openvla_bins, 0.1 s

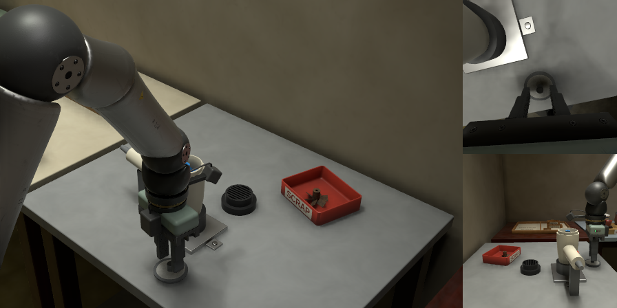R -106 179 1129, -2 84 54, 64 42 -64, 33. Camera 804, 2 -84 -55

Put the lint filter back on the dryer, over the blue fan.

127 131 131 128 128 128 78
